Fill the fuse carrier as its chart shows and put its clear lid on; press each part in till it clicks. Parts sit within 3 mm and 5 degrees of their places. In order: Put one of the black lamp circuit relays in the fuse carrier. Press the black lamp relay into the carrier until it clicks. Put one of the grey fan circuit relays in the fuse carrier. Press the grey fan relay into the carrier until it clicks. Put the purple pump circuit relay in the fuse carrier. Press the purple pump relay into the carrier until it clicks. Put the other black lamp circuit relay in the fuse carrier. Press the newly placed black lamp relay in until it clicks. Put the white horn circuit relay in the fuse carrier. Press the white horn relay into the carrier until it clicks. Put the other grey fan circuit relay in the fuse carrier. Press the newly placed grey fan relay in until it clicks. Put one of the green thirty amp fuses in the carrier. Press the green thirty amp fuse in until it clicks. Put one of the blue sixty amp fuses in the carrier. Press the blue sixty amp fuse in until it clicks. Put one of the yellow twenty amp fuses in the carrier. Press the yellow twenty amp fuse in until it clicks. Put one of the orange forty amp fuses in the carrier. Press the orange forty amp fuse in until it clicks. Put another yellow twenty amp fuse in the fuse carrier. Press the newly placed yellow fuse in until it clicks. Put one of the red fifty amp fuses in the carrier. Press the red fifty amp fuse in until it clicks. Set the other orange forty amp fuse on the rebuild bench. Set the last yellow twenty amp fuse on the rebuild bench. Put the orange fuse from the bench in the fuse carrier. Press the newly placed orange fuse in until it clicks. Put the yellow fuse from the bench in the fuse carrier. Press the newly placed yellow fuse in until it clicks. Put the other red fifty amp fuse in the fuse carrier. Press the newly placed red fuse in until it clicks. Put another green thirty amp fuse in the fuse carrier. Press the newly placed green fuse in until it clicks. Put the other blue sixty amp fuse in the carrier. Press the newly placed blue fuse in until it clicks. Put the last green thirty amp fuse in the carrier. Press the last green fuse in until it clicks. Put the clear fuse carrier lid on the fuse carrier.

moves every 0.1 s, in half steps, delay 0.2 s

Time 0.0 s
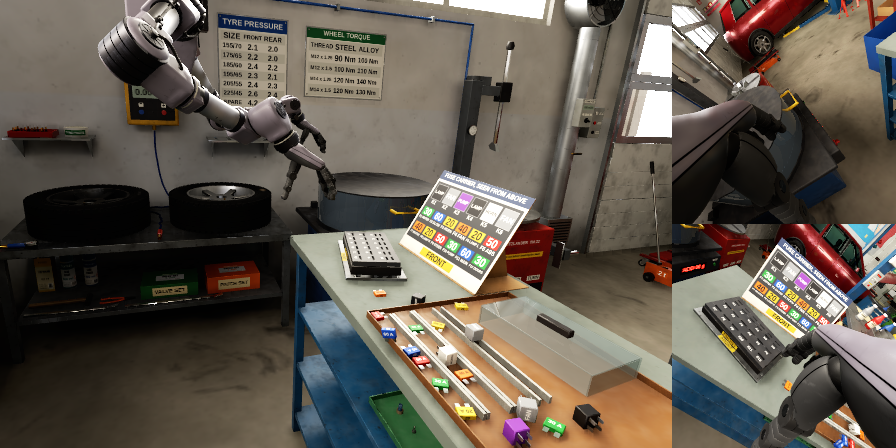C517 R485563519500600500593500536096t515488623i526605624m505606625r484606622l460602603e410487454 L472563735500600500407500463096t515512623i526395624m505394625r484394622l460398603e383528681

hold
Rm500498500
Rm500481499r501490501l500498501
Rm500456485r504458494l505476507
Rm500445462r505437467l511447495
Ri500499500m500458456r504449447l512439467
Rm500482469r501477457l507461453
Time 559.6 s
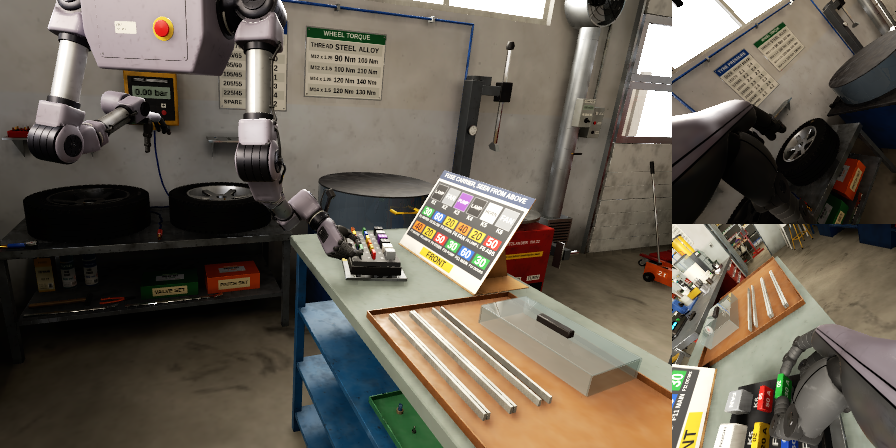C517 R525607537589544512497531405014t514526608i522564610m505545563r488543556l472540551e458539495 L343548629499588548477546415096t515512623i526395624m505394625r484394622l460398603e333537508

R498512500
R496514499t502511497i499488494m500500499
R496514499t502513496i499486493
R498508500t501515495i499484492
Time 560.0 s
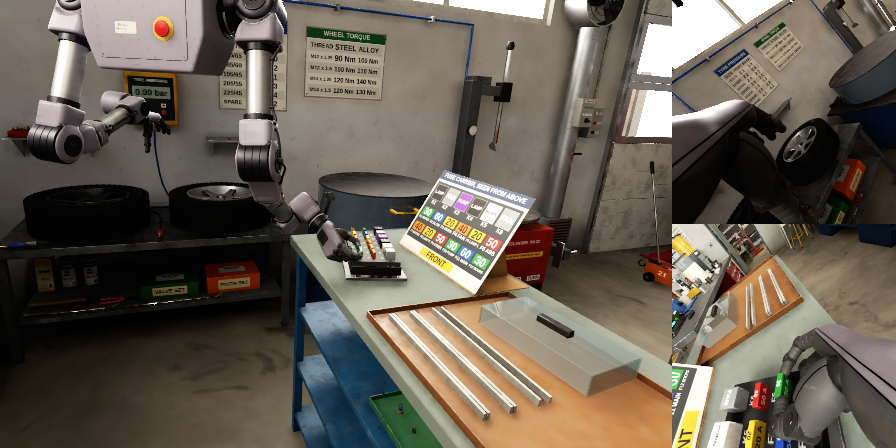C517 R524609537589543512497531405014t515526608i522564610m505545563r488543556l472540551e458540496 L343548629499588548477546415096t515512623i526395624m505394625r484394622l460398603e333537508

R502502502498500502500t501517494i499483490
R502500502t500519493i498481489
Rt501520492i499481488l500500499
Rt501520492
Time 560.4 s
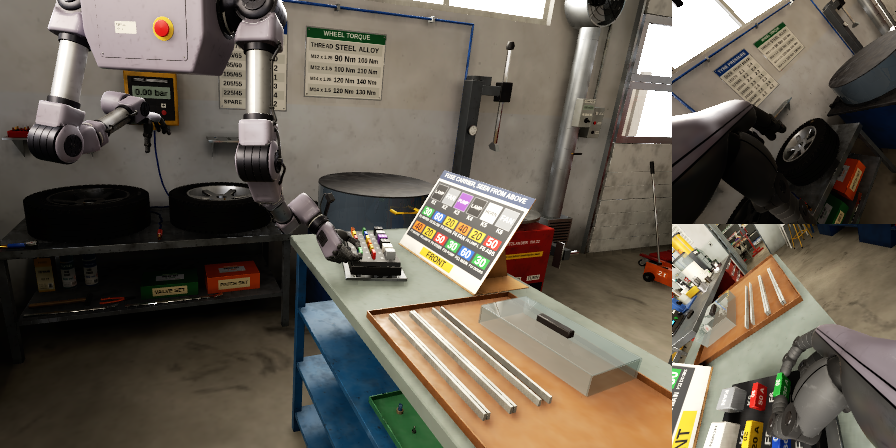C517 R524609537589544512497531405014t516526608i522564610m505545563r488543556l472540551e458540496 L343548629499588548477546415096t515512623i526395624m505394625r484394622l460398603e333537508

hold
Rt501515495i499485492
Rt500505499i499494498
Rt500499500i500500501
Ri500501500
Rt500499500
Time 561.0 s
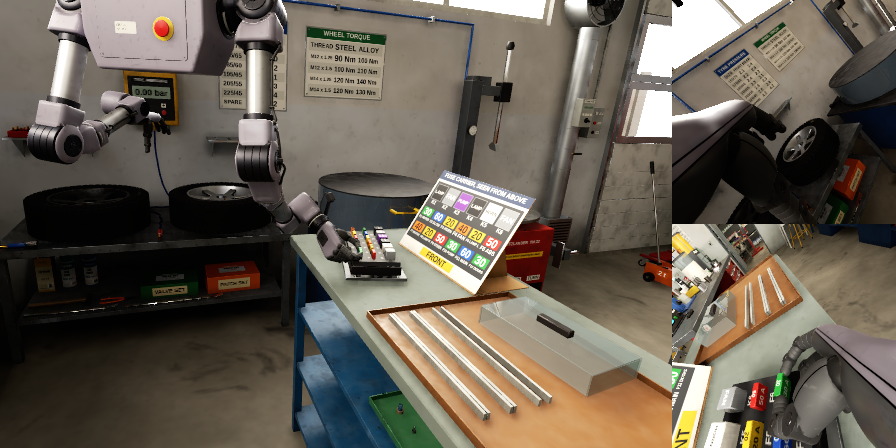C517 R524609537589544512497531405014t516526608i522564610m505545562r488543556l472540550e458540496 L343548629499588548477546415096t515512623i526395624m505394625r484394622l460398603e333537508

Rt499498500i500501499
Rt499496500i500503499
Rt499493501i501508499m500499503r500499503l500499503
Rt499492502i501507500m500498507r500499505l500499504
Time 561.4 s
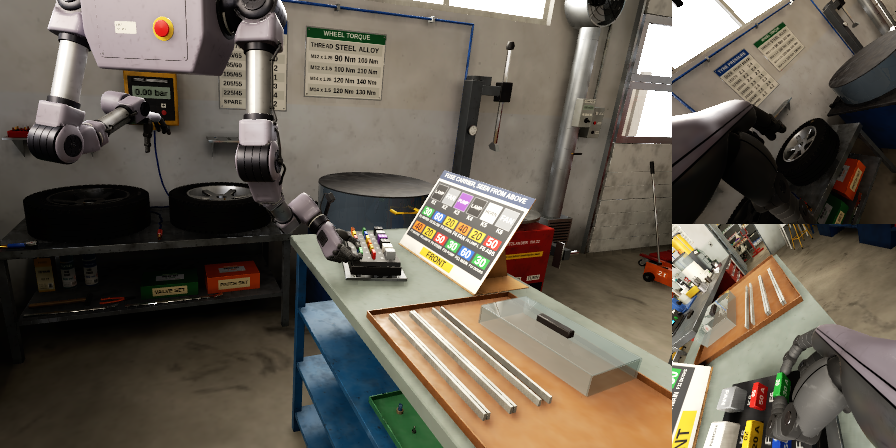C517 R524609537589544512497531405017t516524608i523566610m505545562r488543556l472540550e458540496 L343548629499588548477546415096t515512623i526395624m505394625r484394622l460398603e333537508

Rt498493501i500504500m500499508r500499505l500499505
R502498502m500499507r500499505l500499505
R500486502t497497500i500499500m500500505r500499504l500499504
R500470502r500498504l500499503
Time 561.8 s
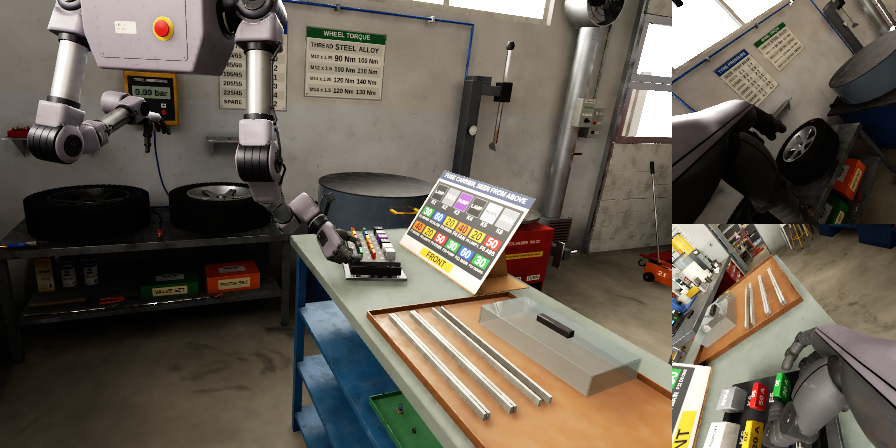C517 R524609537589544512497531405026t517518609i523573609m505543570r488542561l473539555e458540496 L343548629499588548477546415096t515512623i526395624m505394625r484394622l460398603e333537508

R500466500t499501500l500499502
R502470502t501504500
R503484518m500500501
R503494538t501503500
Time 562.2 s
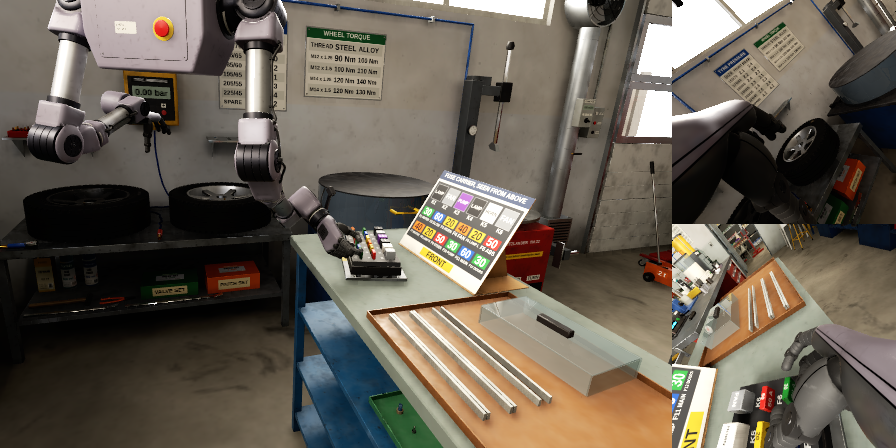C517 R524604537589545512497531405027t514516609i523572609m505543574r489540566l473537559e458539494 L343548629499588548477546415096t515512623i526395624m505394625r484394622l460398603e333537508

R504500540
R502504528
R500510512
R499514504
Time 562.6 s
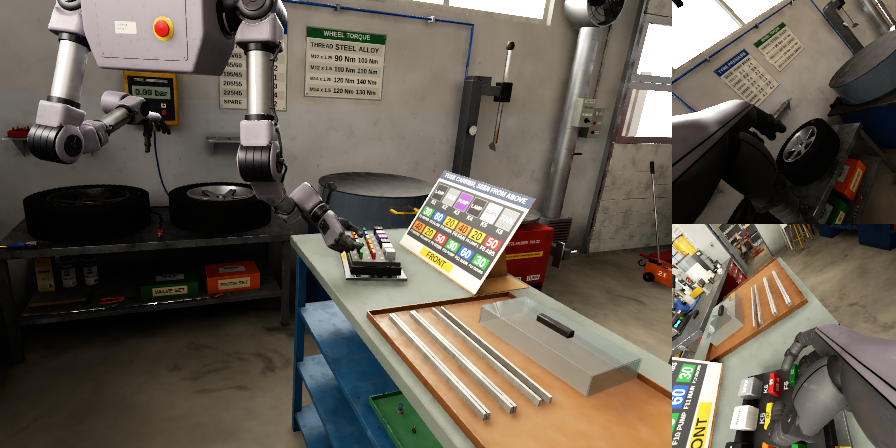C517 R525603544589544512497531405023t515520609i523572609m505543574r489540566l473537559e458540498 L343548629499588548477546415096t515512623i526395624m505394625r484394622l460398603e333537508

R498514500
R498512500
R496512503
R495516505
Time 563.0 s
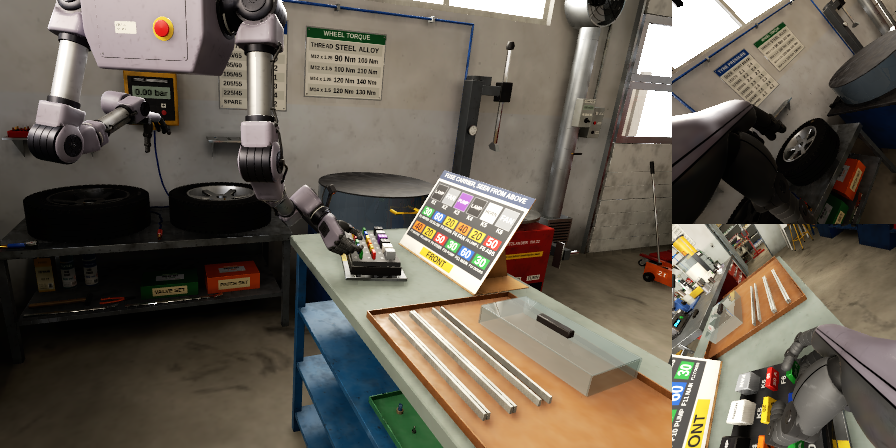C517 R525605545589544511497531405023t515520609i523572609m505543574r489540566l473537559e458541500 L343548629499588548477546415096t515512623i526395624m505394625r484394622l460398603e333537508

R493518505
R493520505i500502502
R494516499
R495514493504500501500i500503502
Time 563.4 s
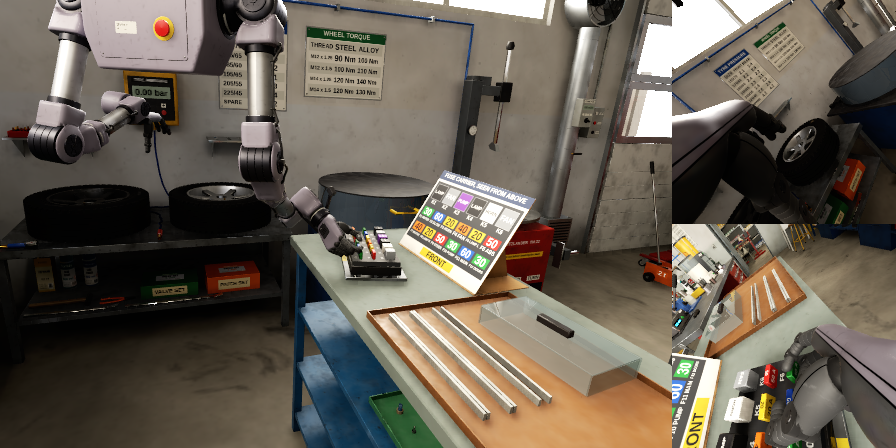C517 R525606545589544511498530404022t515520609i523571608m505543574r489540566l473537559e458541502 L343548629499588548477546415096t515512623i526395624m505394625r484394622l460398603e333537508

R495514495i500504502
hold
R496514499i500506503
R496514499i500507503
hold
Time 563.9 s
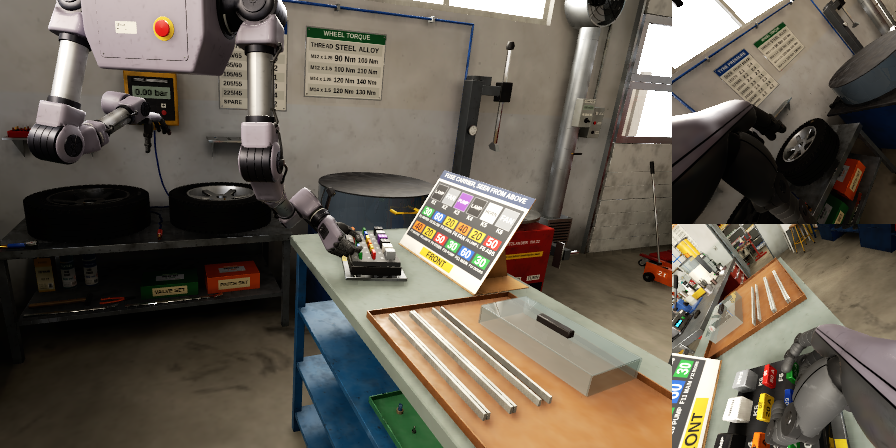C517 R525606545589544511498529404021t515520609i523569609m505543574r489540566l473537559e458541502 L343548629499588548477546415096t515512623i526395624m505394625r484394622l460398603e333537508

Ri501507503
R495510497i501508503
R499494496
R503474495i501508503
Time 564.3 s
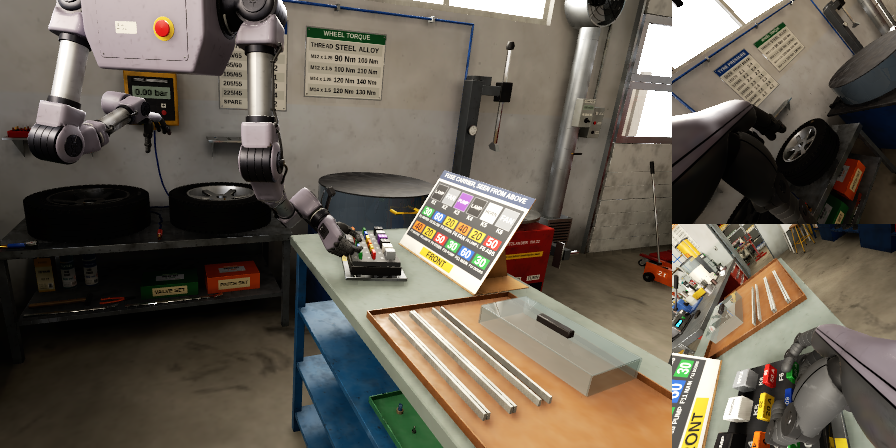C517 R525606545589544511498529404022t515520609i523570609m505543574r489540566l473537559e458541503 L343548629499588548477546415096t515512623i526395624m505394625r484394622l460398603e333537508

R505454495
R504448499i500497499
R502466500i500495498
R500486498
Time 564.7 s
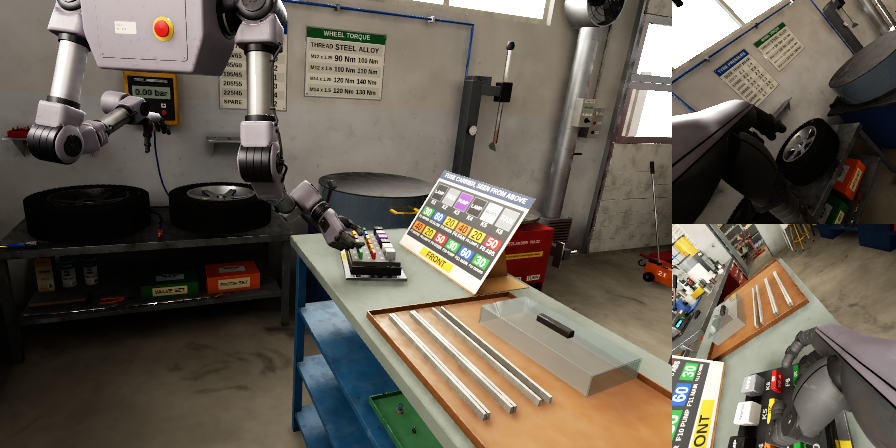C517 R525600545589544512497531405026t515520609i524578612m505543574r489540566l473537559e458541499 L343548629499588548477546415096t515512623i526395624m505394625r484394622l460398603e333537508

Ri500498499
R500500500i500499499
Ri500499500
Rt500498503i500503505m500500504
Rt500490512i501514514m500502521
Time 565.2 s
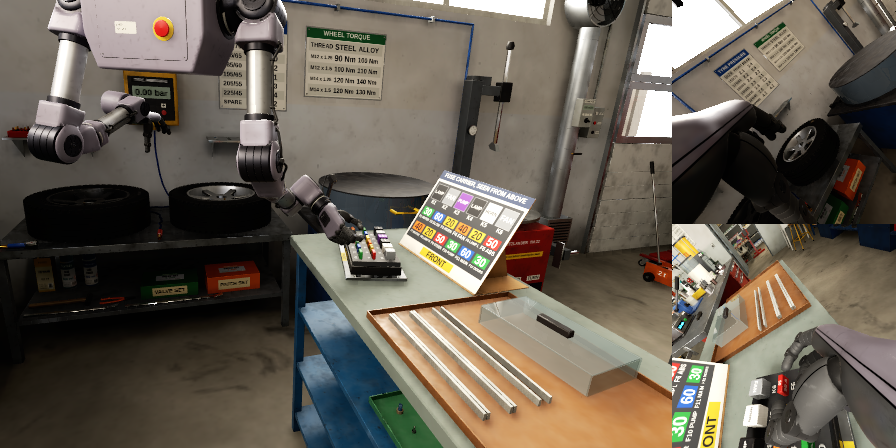C517 R525597545589544512497531405023t515520609i523573610m505543574r489540566l473537559e459540497 L343548629499588548477546415096t515512623i526395624m505394625r484394622l460398603e333537508

Rt500477515i502525514m500523542
Rt500473510i502524508m500555544
Rt500478503i502518501m500554528
Rm500536509
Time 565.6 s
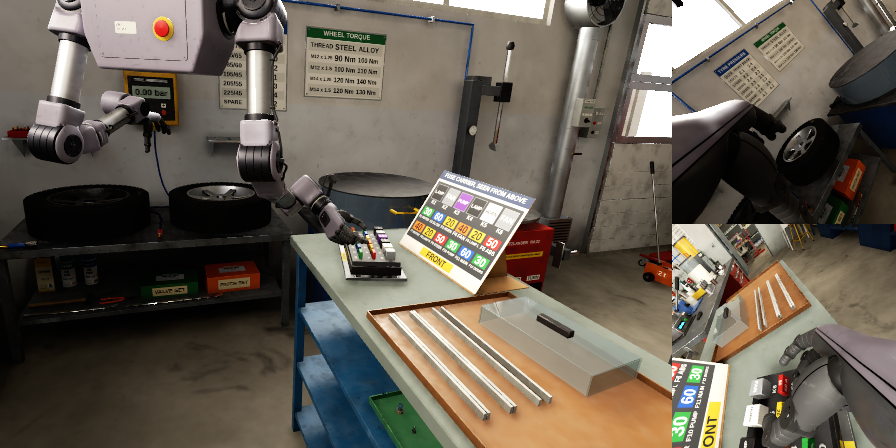C517 R525597545589544512497531405054t515504623i525593625m505553608r489540566l473537559e459540497 L343548629499588548477546415096t515512623i526395624m505394625r484394622l460398603e333537508

Rm500518500
hold
hold
R510492486499506508500
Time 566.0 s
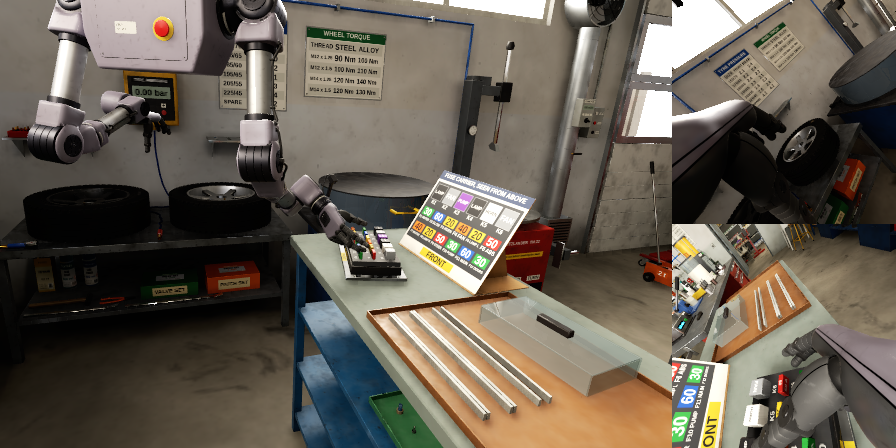C517 R525597545589544512497531405096t515488623i526606624m505603626r489540566l473537559e459540497 L343548629499588548477546415096t515512623i526395624m505394625r484394622l460398603e333537508

R522484471499512518500
R534480459496514525500
R536488456494514527500
R533500463494512525500
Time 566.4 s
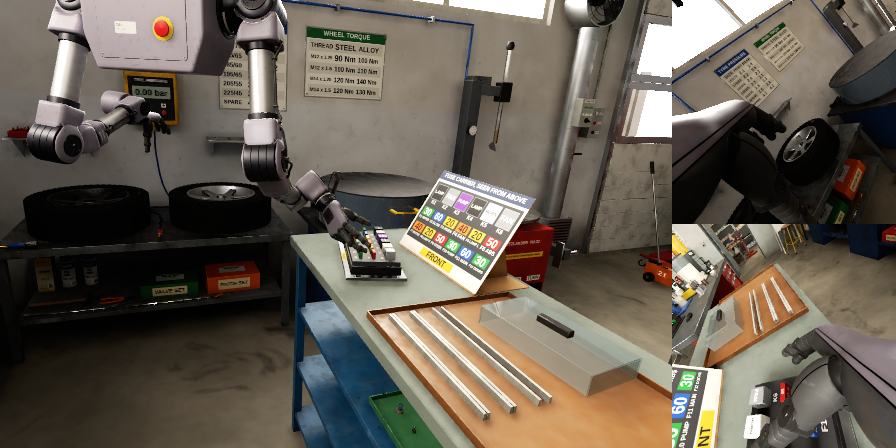C517 R528595541586551507490530405096t515488623i526606624m505606625r489540566l473537559e462539495 L343548629499588548477546415096t515512623i526395624m505394625r484394622l460398603e333537508

R530508471493510523500
R518508483
hold
hold
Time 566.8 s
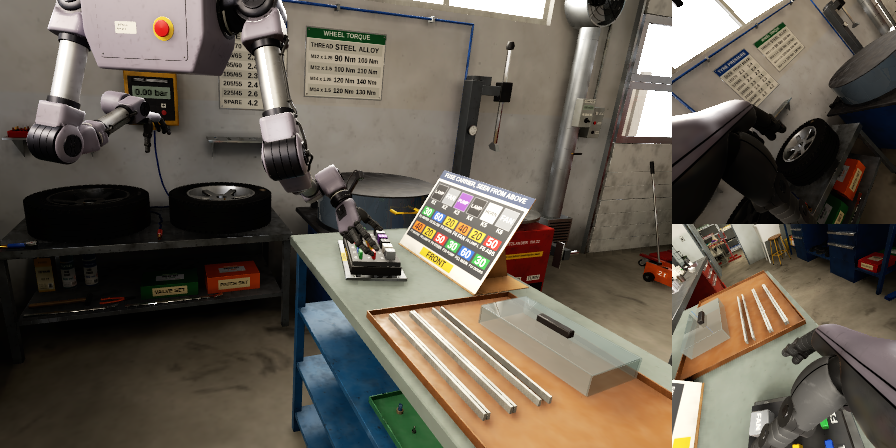C517 R534596533576565498478523405096t515488623i526606624m505606625r489540566l473537559e474536490 L343548629499588548477546415096t515512623i526395624m505394625r484394622l460398603e333537508

hold
B499499500
B497495500
B492489500
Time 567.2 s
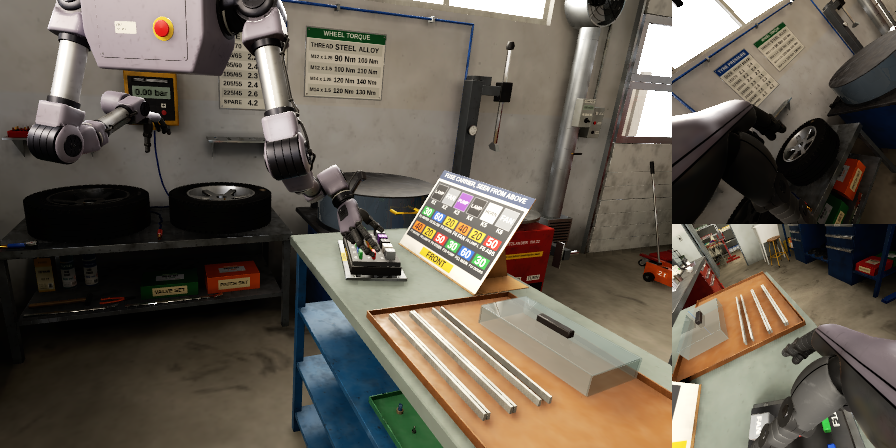C517 R534596533576565498478523405096t515488623i526606624m505606625r489540566l473537559e476535490 L343548629499588548477546415096t515512623i526395624m505394625r484394622l460398603e333537508

B486480500
B479471500
R504500497 B473463500
B469457500
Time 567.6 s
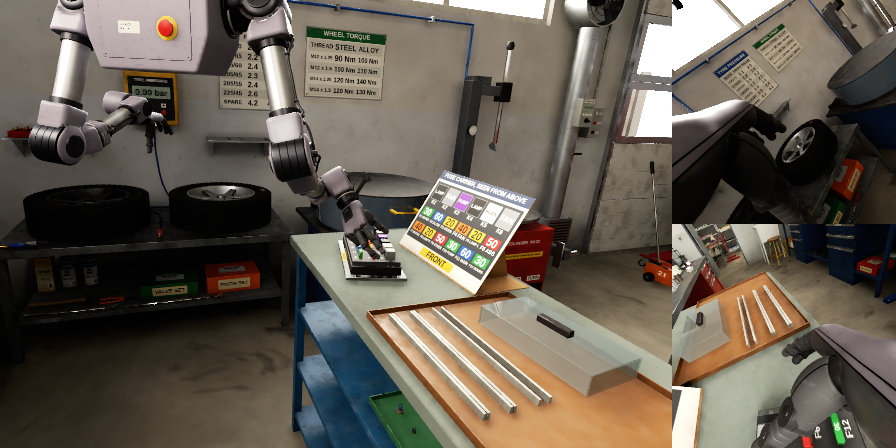C517 R538596529576565498478523405096t515488623i526606624m505606625r489540566l473537559e479535487 L347548625499588548477546415096t515512623i526395624m505394625r484394622l460398603e336537504

B465452500
B463448500
B460443500
B458440500
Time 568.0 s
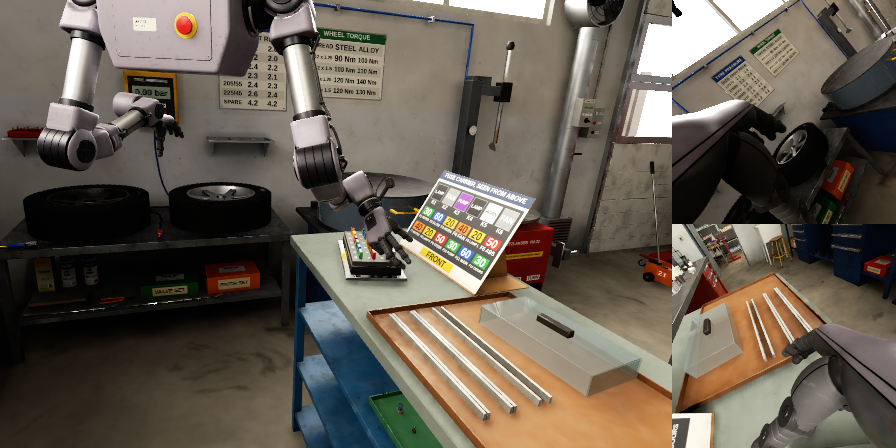C517 R555596513576565498478523405096t515488623i526606624m505606625r489540566l473537559e494535472 L363548609499588548477546415096t515512623i526395624m505394625r484394622l460398603e351537490

B457440500
R500500500500500502500 B457440500
B459443500
B461445500
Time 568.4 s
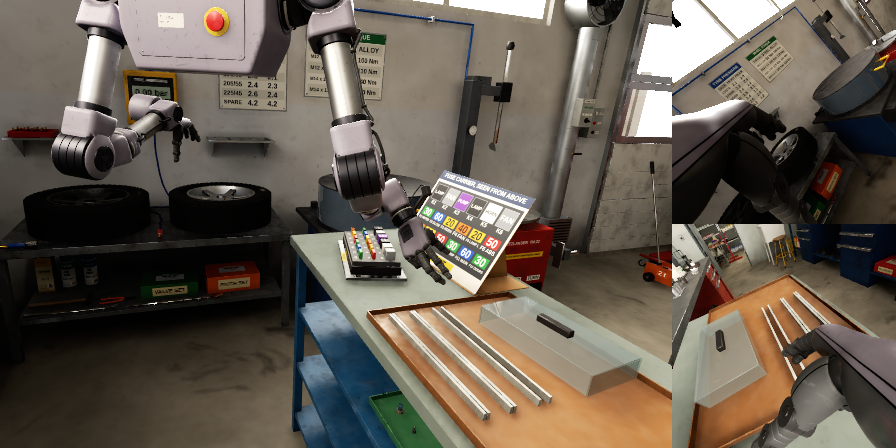C517 R576596492576565498478523405096t515488623i526606624m505606625r489540566l473537559e515535452 L384548588499588548477546414096t515512623i526395624m505394625r484394622l460398603e372537470

B466451500
B469456500
B473463500
B479471500
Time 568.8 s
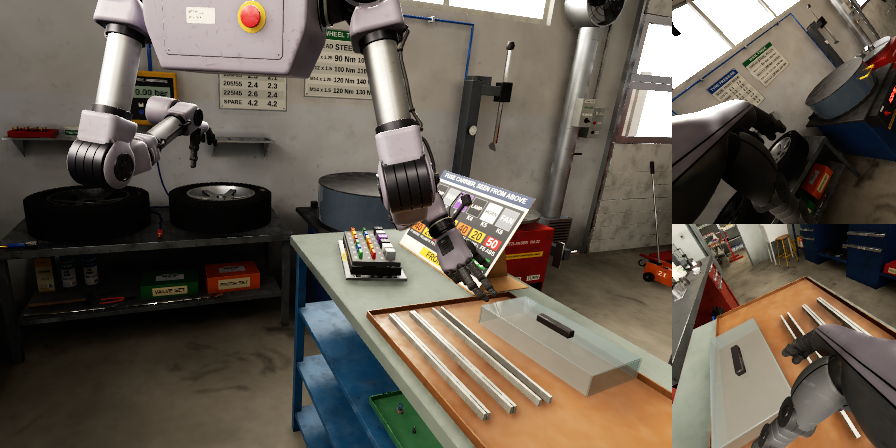C517 R595596474575566498478522405096t515488623i526606624m505606625r489540566l473537559e535535433 L403548570499588548477546415096t515512623i526395624m505394625r484394622l460398603e392537451

B485479500
R498500502 B491487500
hold
hold
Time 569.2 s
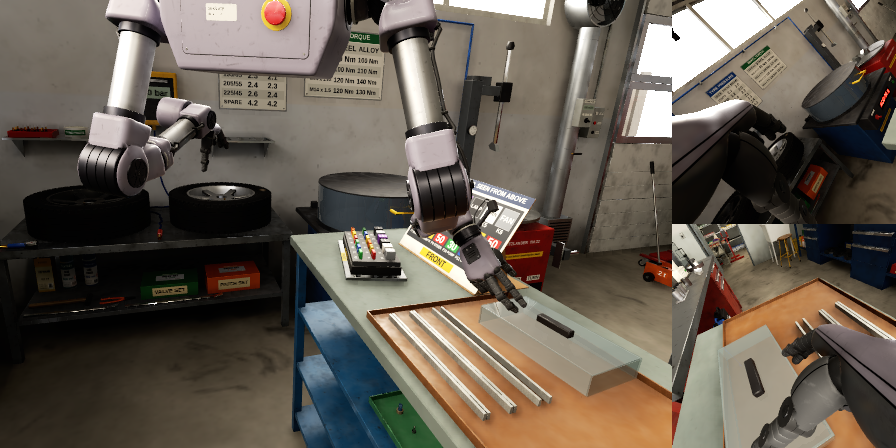C517 R605596464575566498478522405096t515488623i526606624m505606625r489540566l473537559e546535422 L414548560499588548477546415096t515512623i526395624m505394625r484394622l460398603e403537439

hold
hold
hold
R510498497505504507500t500502501i500498501m500497500
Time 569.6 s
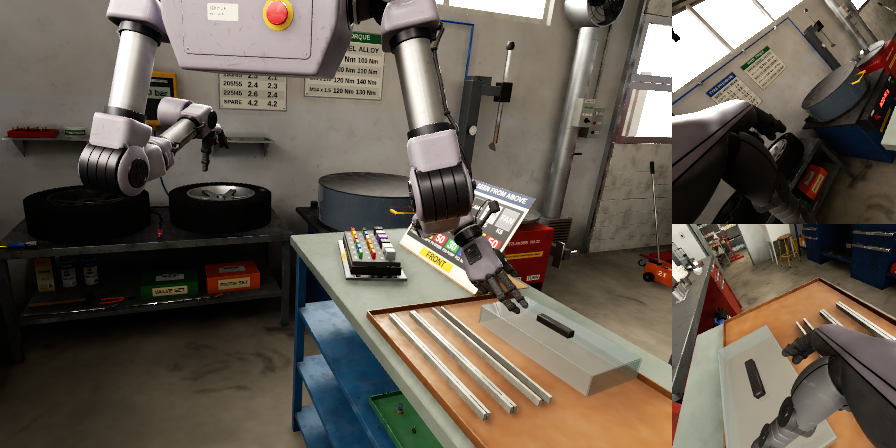C517 R605596464575566498478523405096t515488623i526606624m505606625r489540566l473537559e547535421 L414548560499588548477546415096t515512623i526395624m505394625r484394622l460398603e404537438

R519498491509508517500t500505501i499494501m500494500
R528494486512512525500t500508501i499491501m500491500
R530494486510514529500t500511501i499490500m500490500
R531492487511514531500t500511501i499490500m500489500
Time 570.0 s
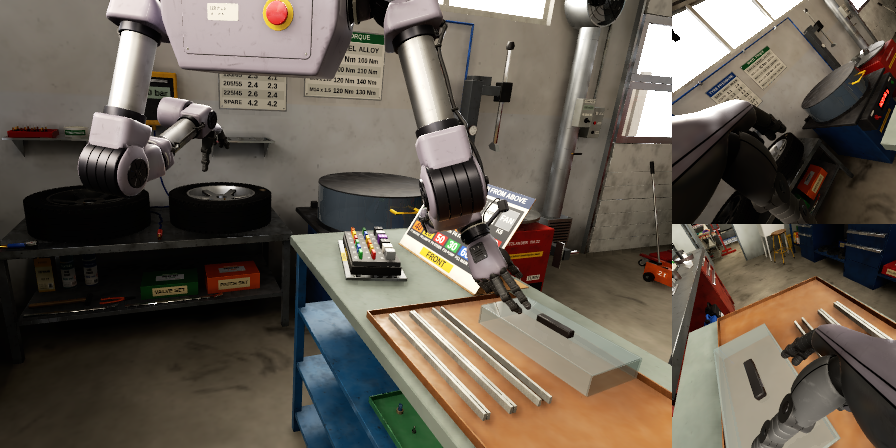C517 R607596462570571498473524407096t515491624i525601625m505602625r489540566l473537559e551533419 L414548560499588548477546415096t515512623i526395624m505394625r484394622l460398603e404537438

R531492487511514533500t500508500i499490500m500489500
R530492486511516533500i499490500m500489500
R530494484509518533500t500502498i499490500m500489500
R528494486509520533500t500505499i499489500m500489500
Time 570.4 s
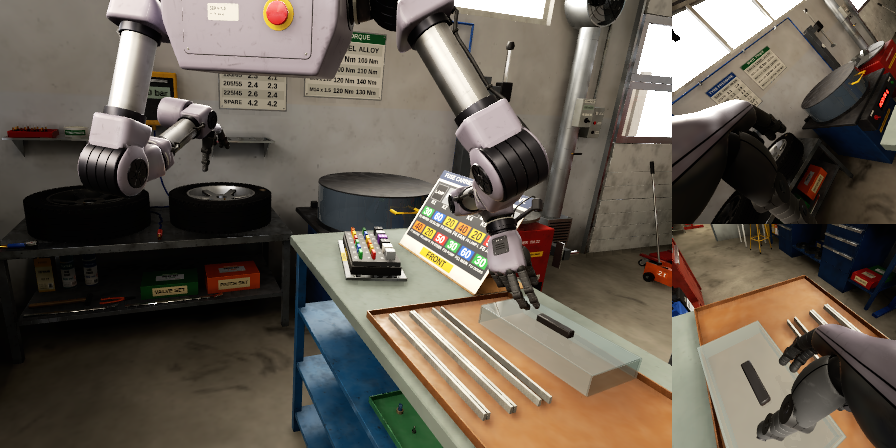C517 R613595460554584498459524412070t515504626i524588626m505589625r489540566l473537559e571522415 L414548560499588548477546415096t515512623i526395624m505394625r484394622l460398603e404537438

R528494484509524533500t500508500i499489500m500489500
R528496482509530535500t500510500i499489500m500489500
R528496482511534537500t500511500i500495500m500495500
R528498482511540537500t500511500i500497500m500496500
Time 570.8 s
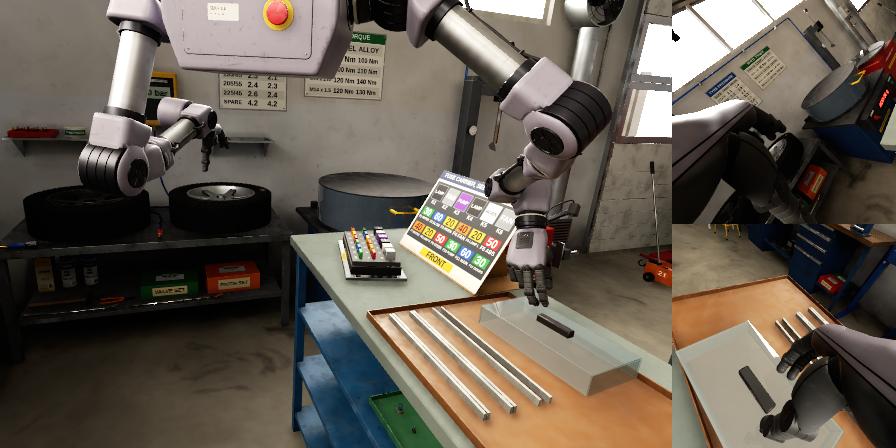C517 R618595456534594497441518421050t515510624i523575626m505575625r489540566l473537559e590504416 L414548560499588548477546415096t515512623i526395624m505394625r484394622l460398603e404537438

R527498480509544537500t499500500i500498500m500499500
R522502483509542533500t500507499i500494499m500494499r500500499l500500499
R516504486508538527500t500501500i500499500m500499500r500500501l500501500
R507504491504524516500t500505500i500501500m500501500
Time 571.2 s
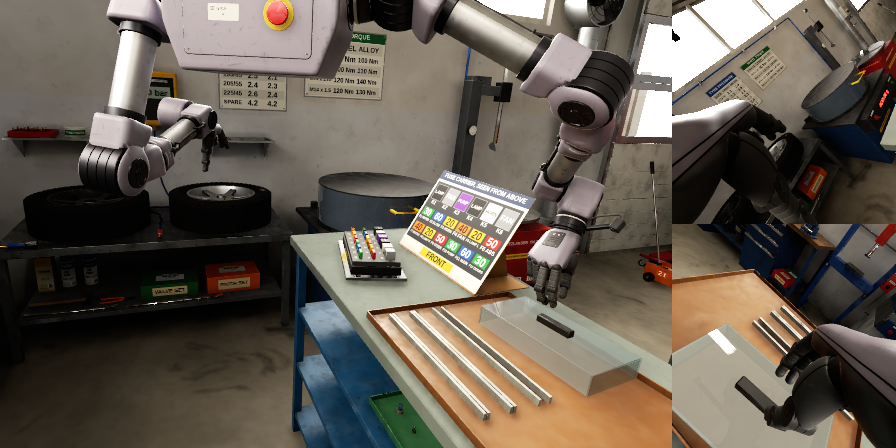C517 R622595452508600497419505442037t515518624i522569626m505570625r489540566l473537559e599493422 L414548560499588548477546415096t515512623i526395624m505394625r484394622l460398603e404537438

Rt500503500i500501500m500501500r500500501l500500501
Rt501512498i500495499m500495499r500500498l500500498
R500500498500500500500t500502500i500501500m500501500r500501500l500499500
hold
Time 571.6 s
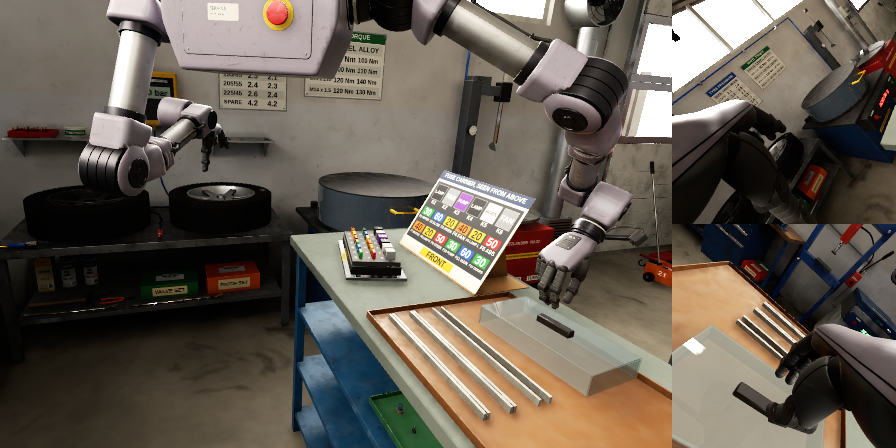C517 R623595451499600500411499454030t515524624i522568625m505568625r489540566l473538559e599495425 L414548560499588548477546415096t515512623i526395624m505394625r484394622l460398603e404537438

R502500500r500500501l500500501
hold
hold
Rt500499500
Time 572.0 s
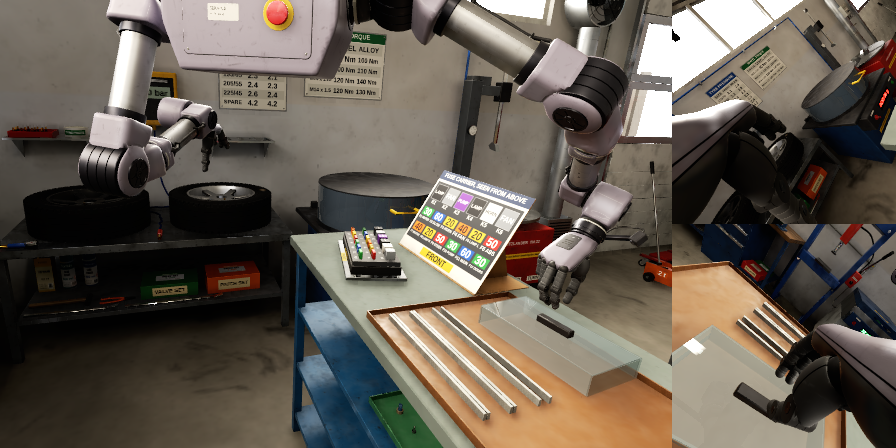C517 R623595451499600500411499454030t515525624i522569625m505570625r489540566l473537559e599495425 L414548560499588548477546415096t515512623i526395624m505394625r484394622l460398603e404537438

hold
R498500500
R498500502
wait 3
R502520498500498500500
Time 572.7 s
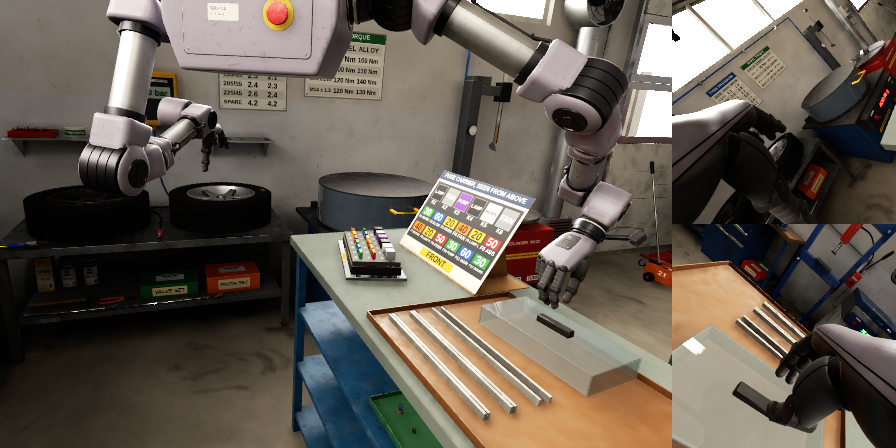C517 R623595451499600500411499454031t515524624i522569625m505570625r489540566l473538559e599495425 L414548560499588548477546415096t515512623i526395624m505394625r484394622l460398603e404537438

R502540498500496500500
R495550497
R498546498
R502538498
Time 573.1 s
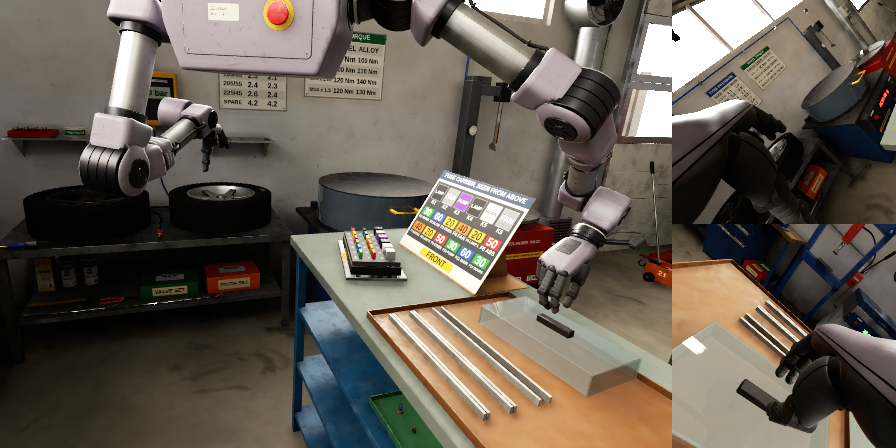C517 R623599451498600500412498453031t515524624i522569625m505570625r489540566l473538559e597501426 L414548560499588548477546415096t515512623i526395624m505394625r484394622l460398603e404537438

R500532500
R500522500
R498514500
R500506500
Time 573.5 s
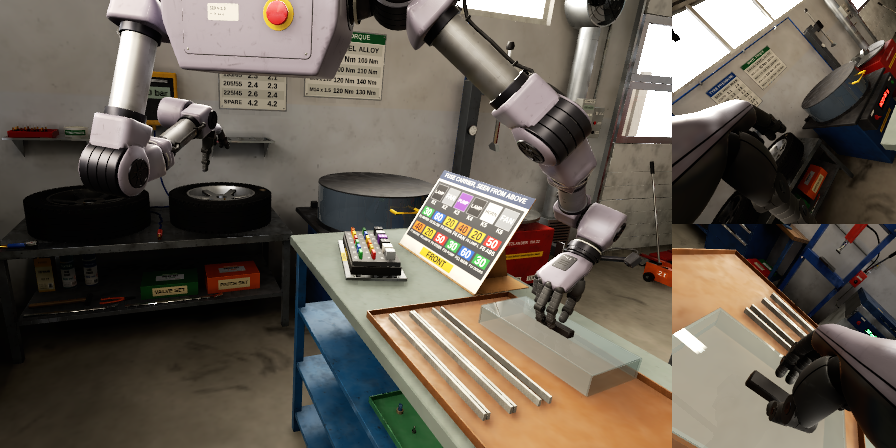C517 R623607450498600500412498453031t515524624i522569625m505570625r489540566l473538559e591510431 L414548560499588548477546415096t515512623i526395624m505394625r484394622l460398603e404537438

R500502500500500500500
hold
hold
Rt500502500i500497500m500497500
Rt500504500i500495500m500495500
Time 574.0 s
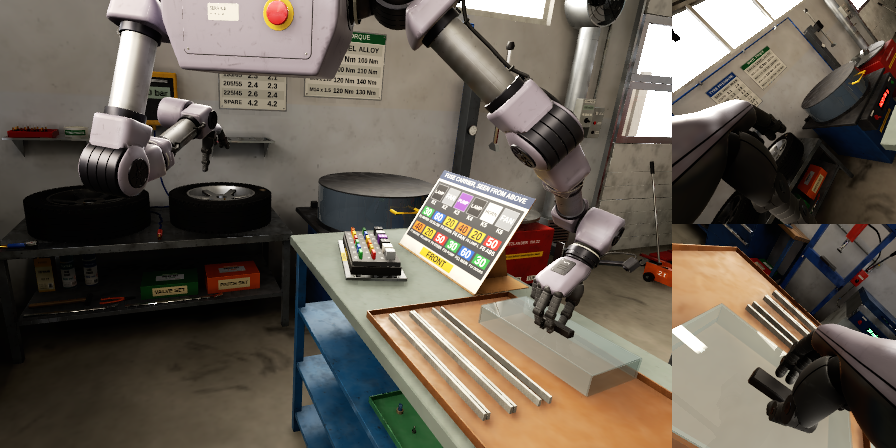C517 R623609451498600500412498453031t515525624i522569625m505570625r489540566l473538559e590512433 L414548560499588548477546415096t515512623i526395624m505394625r484394622l460398603e404537438

hold
Rt500504500i500495500m500495500
Rt500504500i500495500m500495500
Ri500495500m500495500
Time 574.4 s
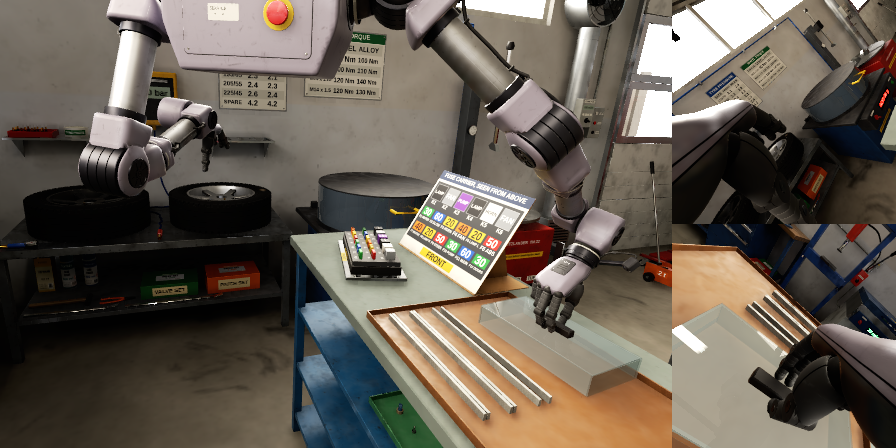C517 R623609451498600500412498453023t515527624i522565625m505565625r489540566l473538559e590512433 L414548560499588548477546415096t515512623i526395624m505394625r484394622l460398603e404537438

Rt500504500i500495500m500495500
Rt500499500i500495500m500495500
Rt500501500i500499500m500499500
Rt501514496i500494497m500495497r500500499l500500499
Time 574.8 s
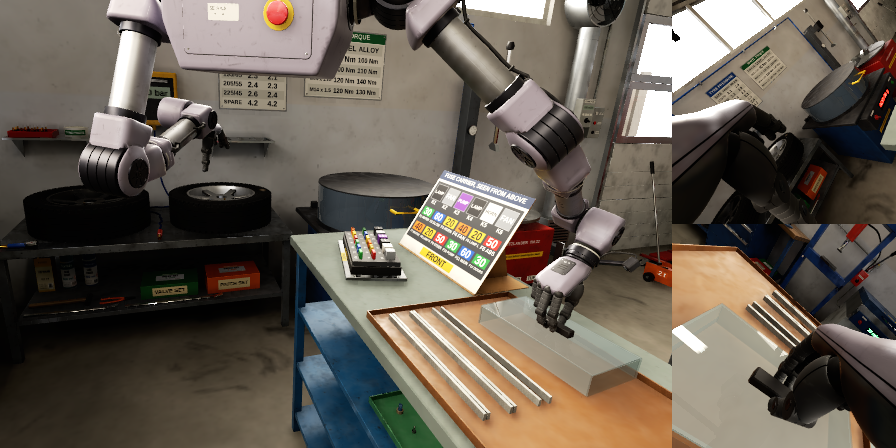C517 R623609451498600500412498453016t515529625i522560626m505560626r489540566l473538559e590512433 L414548560499588548477546415096t515512623i526395624m505394625r484394622l460398603e404537438

Rt503527490i499489495m500490494r500500497l500500497
R500502500t504535485i499484493m500486492
R500498500t504533486r500500497
R498492500i499484493r500500497l500500498
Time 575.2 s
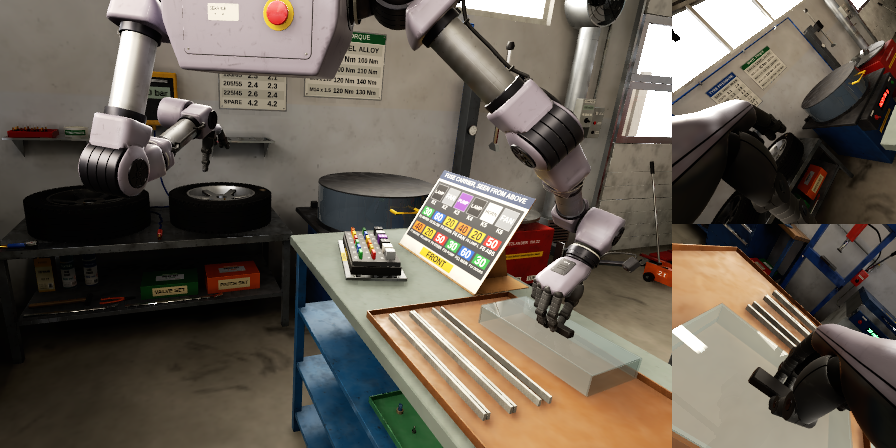C517 R623609451498600500412498453013t515531624i521559625m505558625r489540564l473538557e590512433 L414548560499588548477546415096t515512623i526395624m505394625r484394622l460398603e404537438

R500482500m500485492l500500498
R502468500r500500497l500500498
R504454499m500485493r500500497l500501498
R502440500
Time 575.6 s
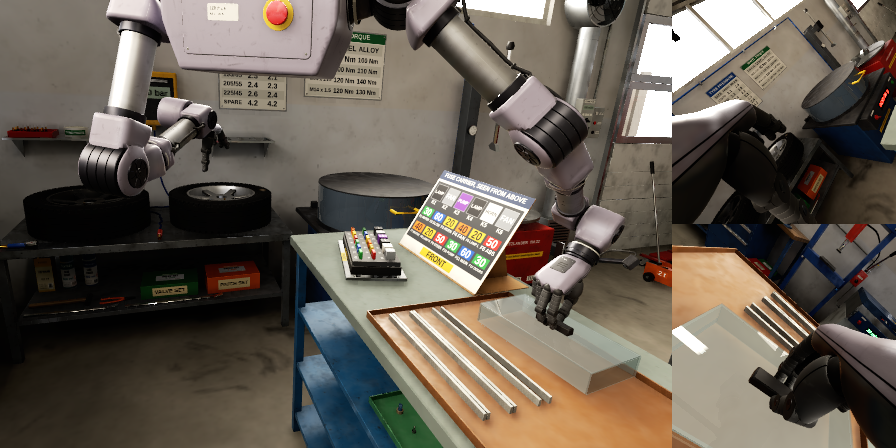C517 R623607451498600500412498453012t514531624i521559625m505558625r489540561l473538555e591511431 L414548560499588548477546415096t515512623i526395624m505394625r484394622l460398603e404537438

R502430500r500501497l500501498
R502426498
R500440500
R500468500t505532486m500485492r500502499l500501499
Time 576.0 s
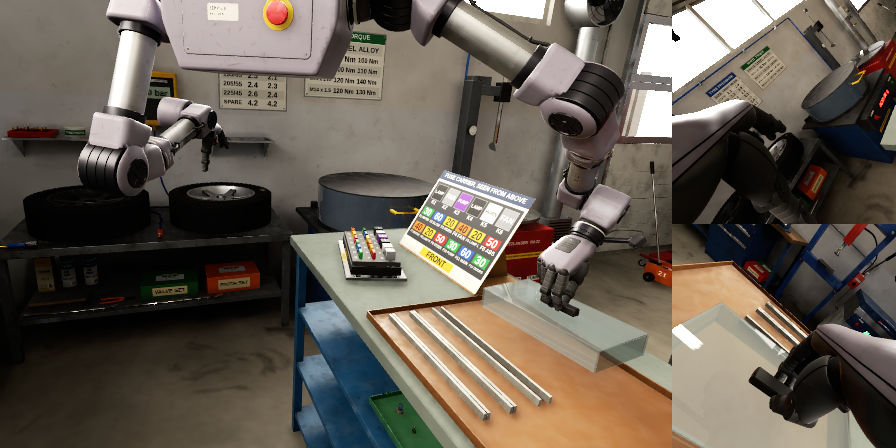C517 R623595450499600500412499453012t514532624i521559625m505558625r488541557l473539553e598497425 L414548560499588548477546415096t515512623i526395624m505394625r484394622l460398603e404537438

R498490500
hold
hold
R486500526500502502500
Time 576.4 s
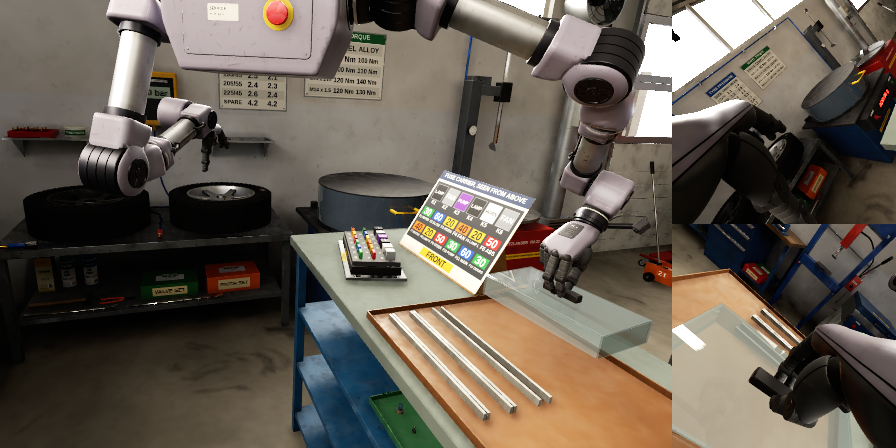C517 R623589450498600500412498453012t514532624i521559625m505558625r488543556l472540551e604484425 L414548560499588548477546415096t515512623i526395624m505394625r484394622l460398603e404537438

R465502552501504506500
R447502578501504508500
R440500588501506506500
R435500596503508506500
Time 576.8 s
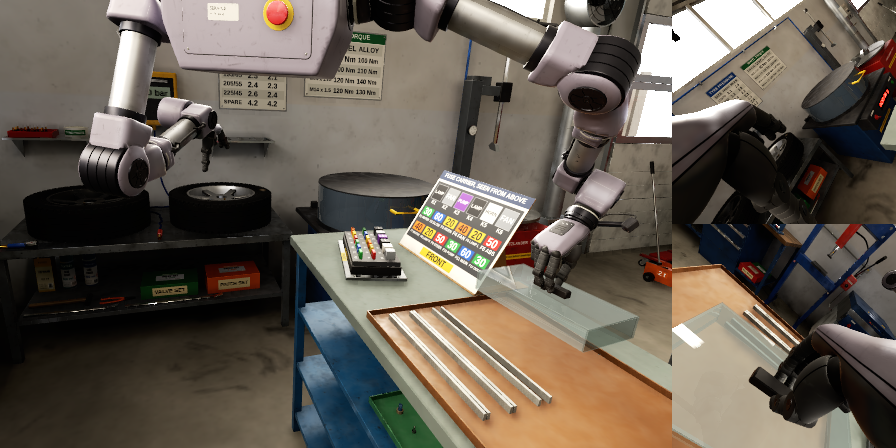C517 R618589457496600500411496454012t514532624i521559625m505558625r488543556l472540551e603487426 L414548560499588548477546415096t515512623i526395624m505394625r484394622l460398603e404537438

R430500601503508506500
R425500608503508506500
R425498608501508504500
R426496606501508504500
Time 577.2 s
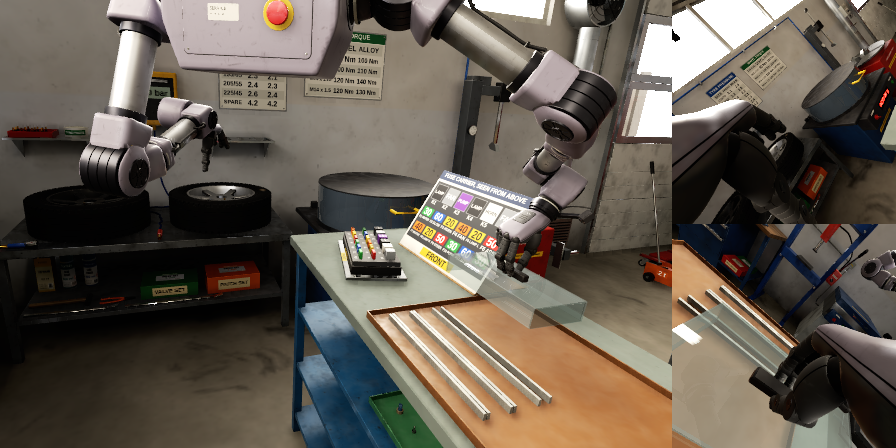C517 R604589477492600501409493459012t514532624i521559625m505558625r488543556l472540551e598499429 L414548560499588548477546415096t515512623i526395624m505394625r484394622l460398603e404537438

R424494606503510504500
R424494604502510502500
R426492602500510502500
R422492604500510502500
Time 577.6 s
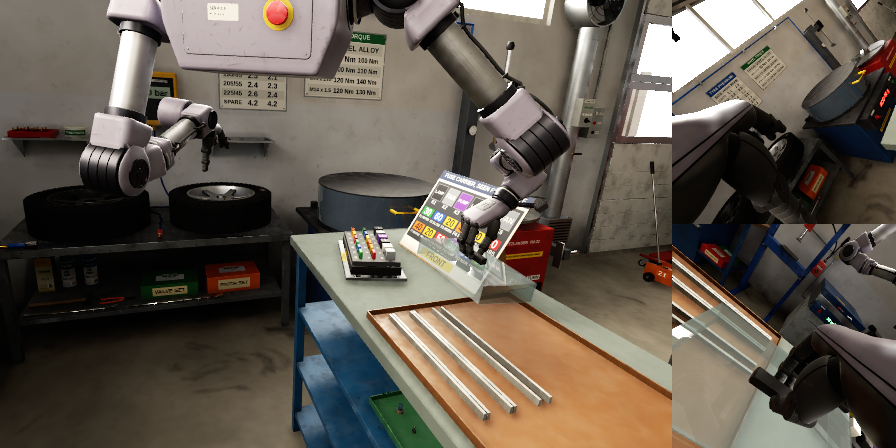C517 R589589499489599503407491464012t514532624i521559625m505558625r488543556l472540551e589515438 L414548560499588548477546415096t515512623i526395624m505394625r484394622l460398603e405537438

R422490602500510500500
R422488600500512500500
R420488601500512500500
R418488601500510498500
